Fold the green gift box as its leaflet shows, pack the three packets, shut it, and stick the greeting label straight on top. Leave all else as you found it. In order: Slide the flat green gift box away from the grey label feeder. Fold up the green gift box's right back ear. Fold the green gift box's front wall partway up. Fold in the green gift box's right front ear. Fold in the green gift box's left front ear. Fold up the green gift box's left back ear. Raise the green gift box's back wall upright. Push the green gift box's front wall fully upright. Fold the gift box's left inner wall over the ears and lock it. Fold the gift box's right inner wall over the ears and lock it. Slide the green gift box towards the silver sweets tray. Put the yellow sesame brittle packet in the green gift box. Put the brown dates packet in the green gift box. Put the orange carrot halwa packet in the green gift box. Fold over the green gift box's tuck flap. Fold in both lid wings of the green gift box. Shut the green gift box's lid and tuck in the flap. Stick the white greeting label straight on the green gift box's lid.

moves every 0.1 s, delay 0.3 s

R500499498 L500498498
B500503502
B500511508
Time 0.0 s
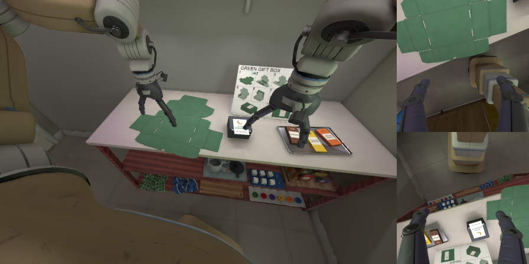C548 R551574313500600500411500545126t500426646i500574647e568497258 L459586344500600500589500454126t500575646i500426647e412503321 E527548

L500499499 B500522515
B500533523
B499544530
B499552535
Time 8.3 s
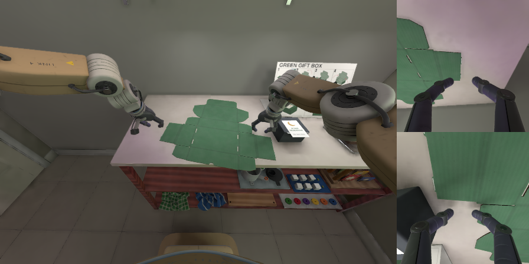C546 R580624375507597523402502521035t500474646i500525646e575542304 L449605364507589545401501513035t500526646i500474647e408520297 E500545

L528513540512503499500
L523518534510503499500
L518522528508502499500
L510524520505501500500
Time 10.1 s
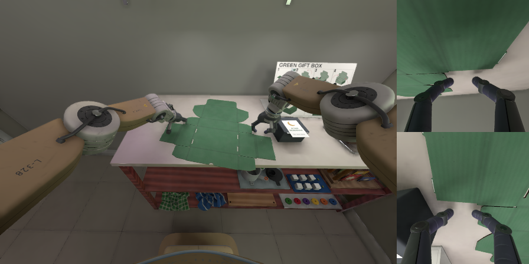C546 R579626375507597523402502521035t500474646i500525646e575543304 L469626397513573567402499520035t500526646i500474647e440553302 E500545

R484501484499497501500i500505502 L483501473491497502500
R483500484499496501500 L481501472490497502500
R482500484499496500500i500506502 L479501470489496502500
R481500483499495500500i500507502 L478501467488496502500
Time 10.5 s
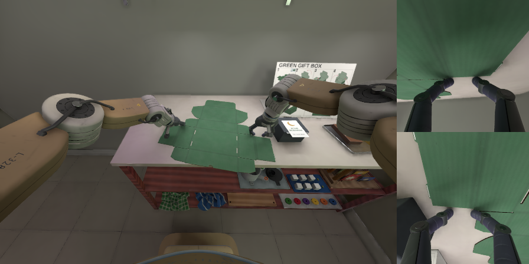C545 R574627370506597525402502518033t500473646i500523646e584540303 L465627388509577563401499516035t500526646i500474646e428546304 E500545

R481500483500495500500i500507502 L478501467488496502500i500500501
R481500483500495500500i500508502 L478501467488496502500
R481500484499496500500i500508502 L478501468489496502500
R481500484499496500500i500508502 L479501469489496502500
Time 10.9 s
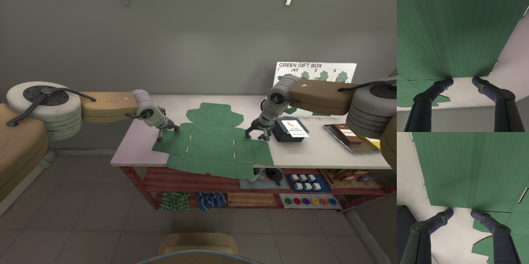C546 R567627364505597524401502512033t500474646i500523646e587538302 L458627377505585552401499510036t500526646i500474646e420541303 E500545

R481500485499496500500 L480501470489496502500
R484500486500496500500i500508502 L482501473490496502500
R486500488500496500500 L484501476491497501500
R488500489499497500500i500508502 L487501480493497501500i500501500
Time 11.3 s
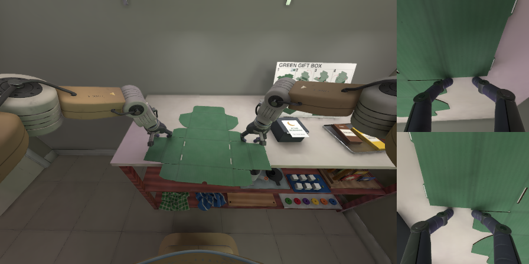C545 R560627358503597525400501507034t500474646i500525646e588538302 L450627364501592540400499505036t500526646i500473647e413537302 E500545

R491500492 L491501485495498501500
hold
L497501496498500501500
hold
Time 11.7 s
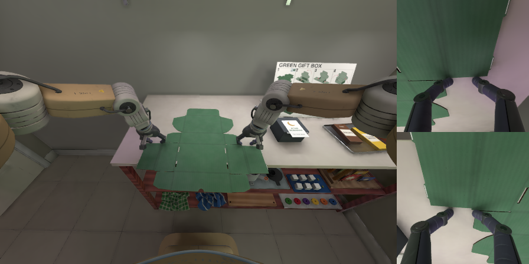C545 R555627354502597524400501502036t500474646i500526647e588537302 L444627356499595530400499500036t500526646i500474647e409536301 E500545

Ri500507501
R505496500500499499500t500488500i500519500 L494494498t500512500i500488501
R517490505t500476500i500535498 L486482499t500524500i500472500
R527486511498500497500t500466500i500549494 L491477497498500500500t500532500i500462499
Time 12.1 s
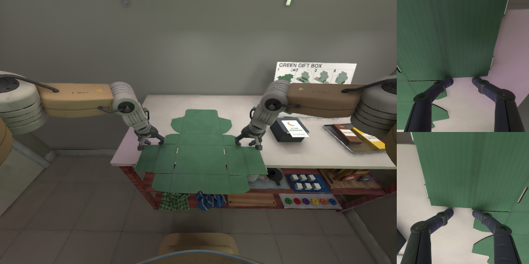C545 R555627354502597524400501502036t500474646i500526647e588537302 L444627355499596528400499500036t500526646i500474646e409536301 E500545

R531488515495502494500t500462499i500541495 L506484490496501500500t500537500i500461499
R527494515495502493500t500476500i500520499 L524493486495501500500t500525500i500474499
R520499512497501495500t500486500i500504502 L534497485495501500500t500516499
R512504506498501497500t500495500i500496503 L542498484495500500500t500504499
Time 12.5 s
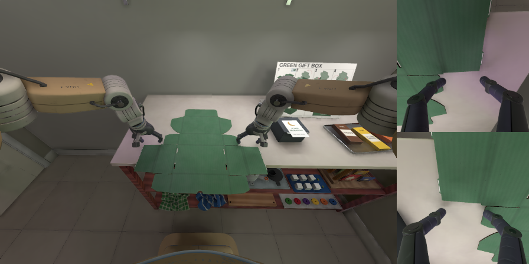C546 R563623357504597522400504502101t500447647i500564646e588535301 L441621354499596526400499500090t500553647i500445648e408532300 E500545

R505508501t500497499i500496502 L546497484495500500500t500503499
R501508498t500499499 L548498484495501500500t500501500e544500504
L547500485496501500500
L542503487497501500500
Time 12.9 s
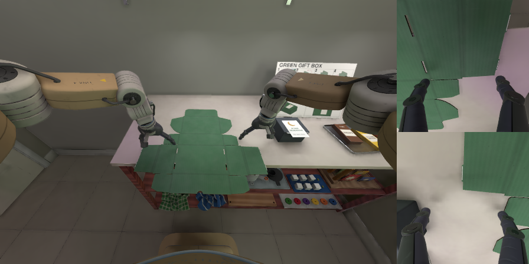C546 R570624362511598517401510503126t500426647i500576646e582537303 L456620348499598519400499501126t500573646i500426647e420532302 E500545

L534510489498500500500
L524513491
L517514493
Ri500498501 L510513495
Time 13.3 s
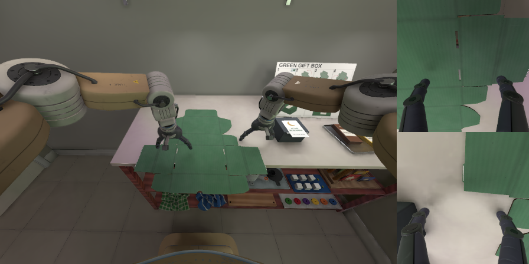C546 R570626362510598517401510504126t500426646i500575646e582538303 L474621343499599514400499503126t500575646i500426647e436534303 E500545

L504512497
L500508498
R499500498i500498501
hold
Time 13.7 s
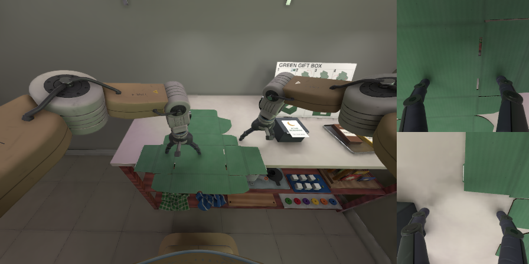C546 R570626362510598517401510503126t500426646i500575646e582538303 L481627341499599513400498502126t500575646i500426647e441537302 E500545

Li500501500
Ri500498501
R497500499 L499507498
R492500499 L499508498499500501500
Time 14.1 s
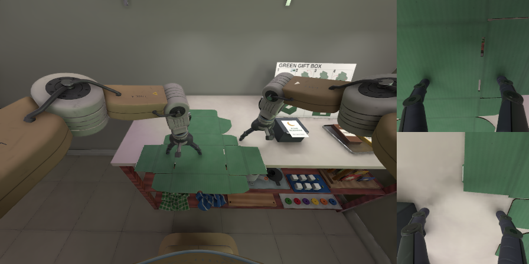C545 R570626363510598517401510504126t500426646i500574647e582538304 L481627342501599514400500502126t500575646i500426646e440538303 E500545

R487500499 Lt500498501i500501501
R486500499 Lt500497501
R489498499 Lt500496501
R493494499i500502499
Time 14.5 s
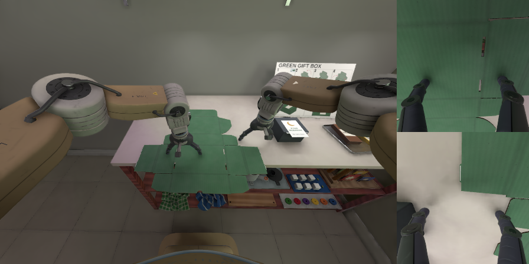C545 R567626363510598517401509504126t500426646i500573647e579538304 L481627342501599513400501502126t500577645i500426646e440538303 E500545

R495489499i500506497 Lt500496501
R494484499500499500500i500509496 Lt500495502
R493482499500499501500i500511496
R492480499500499502500i500513495 Li500503502
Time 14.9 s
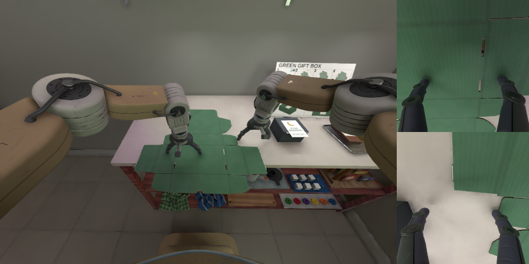C545 R565624363511598517401510503124t500426646i500566649e577537304 L481627342501599513400501502126t500576645i500425646e440538303 E500545

R490481499500499504500i500515495 Lt500494503
R489483499500499505500i500516494
R495491499i500517493
R507501499i500518493 Lt500493503
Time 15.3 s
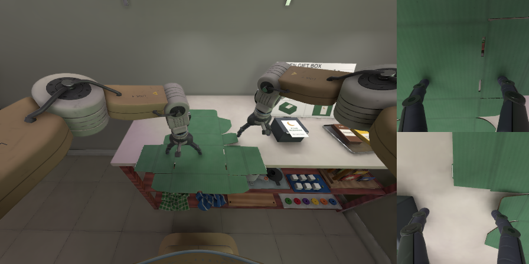C545 R563617363508598517400508502124t500426646i500566649e578533304 L481627342501599513400501502126t500576645i500425646e440538303 E500545

R516512498500500499500i500517493 Li500503501
R517521498500500498500 Li500504501
R509523498
R497520499501500501500i500505497 Lt500493503
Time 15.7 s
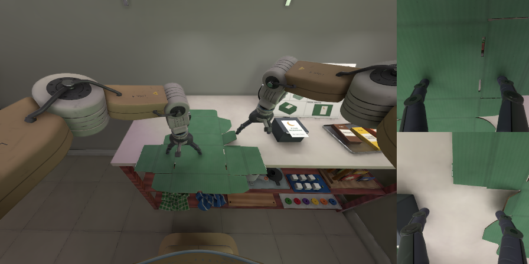C545 R565617363506598517400505502126t500426646i500578645e581533303 L481627342501599513400500502126t500576646i500425647e440538303 E500545

R490511499501499505500i500504498 Lt500492503
R487499501501498510500i500505497 Li500505502
R486491501500497514500
R482489502501497517500
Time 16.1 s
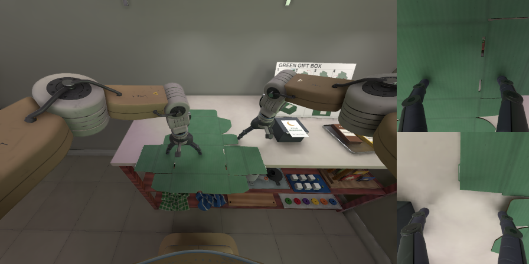C545 R567625363504598517400504502126t500425646i500573647e583538303 L481627342500599513400500502126t500576646i500425646e440538303 E500545

R473489501501497513500i500517493 L499508498500501501500t500491503
R462489500500499505500i500522491e484495505 Li500506503
R450491500500500498500i500528489
R446498498500500493500i500535486 Lt500491502
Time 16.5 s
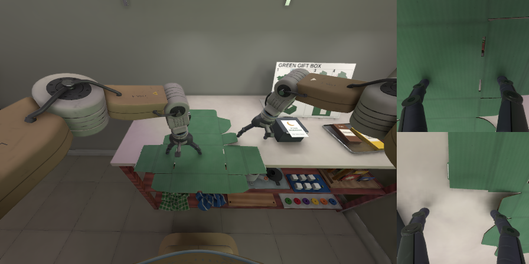C545 R561622364485597518401485499118t500426646i500560651e588538302 L481627342500599513400500502126t500576646i500425646e439538303 E500545

R455502499500501489500i500522489
R463505499500501489500 Lt500492502i500504501
R471508499500502491500i500505497
R479510498500502492500i500499501
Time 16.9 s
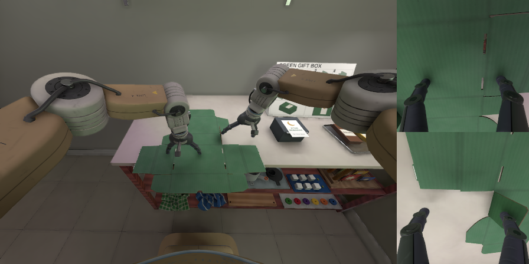C545 R543620364492598517400492500126t500426646i500586641e572537305 L481627342500599513400500502126t500574646i500426647e441538303 E500545

R489508498500501494500i500494504 Lt500493503i500504502
R495503499i500491505
Ri500489506
Ri500489506
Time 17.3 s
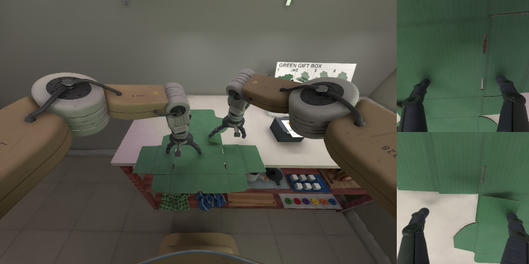C545 R535624364503599517400503502126t500425646i500589639e553541303 L481627342500599513400500502126t500574646i500426646e441538303 E500545

Ri500489505
Ri500490504
R501499498i500492503
R502498497i500494502 Lt500494502
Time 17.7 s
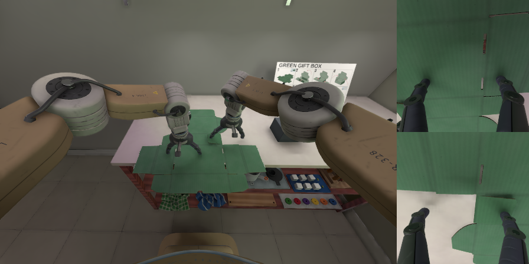C545 R534624364504598517400503502126t500426646i500578645e551542303 L481627342501599513400500502126t500574646i500426647e441538303 E500545

Ri500496502
R501499497
Ri500499501 Li500503501
hold
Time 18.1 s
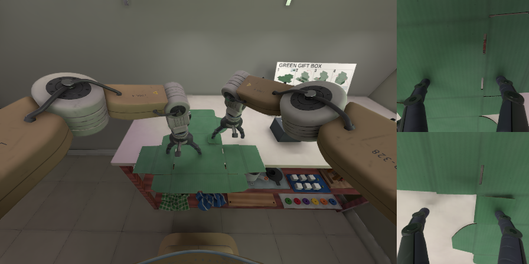C545 R534624364504598517400503502126t500426646i500572647e552541303 L481627342501599513400500502126t500574646i500426647e441538303 E500545

R500497498i500501499
R495486496500499501500
R490477491500497502500i500502499
R491477477501497502500
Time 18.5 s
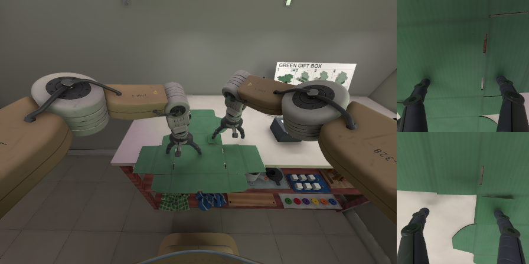C545 R534624364504598517400504502126t500426646i500571648e553541303 L481627342501599513400500502126t500574646i500426647e441538303 E500545

R494482464502498502500i500503499
R497489455504499501500e547480499
R500496447504499501500e536478496 Lt500495502
R502503443503500500500e528484495
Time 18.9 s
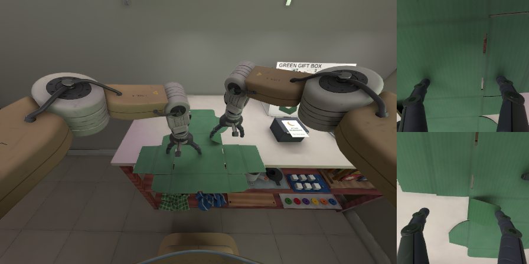C545 R531615355501598519400501498126t500426646i500573647e565534304 L481627342500599513400500502126t500574646i500426647e441538303 E500545

R503504442503500500500e518489496 Li500502501
R502504441503500500500e508490497
R502503443503500500500e498486497
R502504443503501500500e486484497
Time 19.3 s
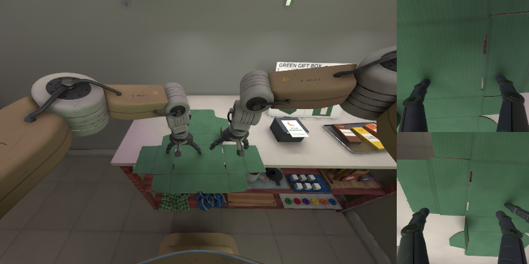C545 R531615334500596526400501498126t500426646i500574647e577526303 L481627342501599513400500502126t500574646i500427647e441538303 E500545

R502505443503501500500e475486498
R502509444502500500500e461489497
R502516447502500499500e450499499 Lt500494503
R502525459e451516500
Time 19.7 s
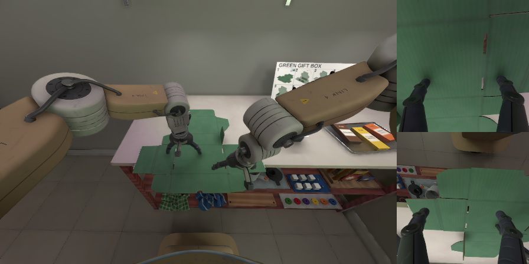C545 R531617310499595532400500498126t500426646i500574647e572520302 L481627342501599513400500502126t500574646i500427647e441538303 E500545

R501534474 Li500501501
R501534487
R501528497500500500500
R500515506
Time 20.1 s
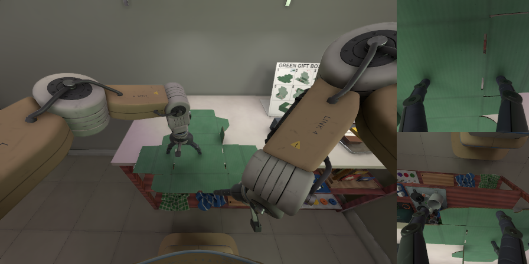C545 R532627294500594534400501498126t500426646i500574647e554525302 L481627342500599514400500502126t500574647i500426647e441538304 E500545

R500505512
R501492511 Lt500496501
R500483506
R500473506 Lt500497501
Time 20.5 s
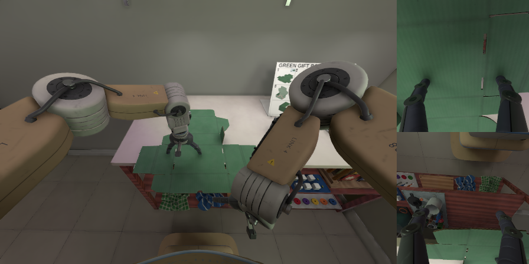C545 R532635295500594534400501498126t500426646i500574647e554533304 L481627342500599513400500502126t500574647i500426647e441538303 E500545

R500466512
R500462524 Li500501500
R499462536e536467492 L499509497
R499471544 Lt500496501
